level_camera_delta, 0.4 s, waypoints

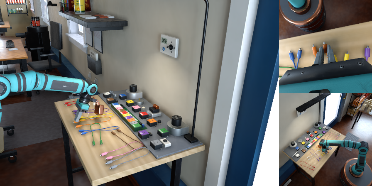R -386 767 1413, -37 91 -21, -49 0 87, 12. Camera 802, 1 38 93, 100 -2 0

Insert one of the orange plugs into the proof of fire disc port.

R511395503515494477488
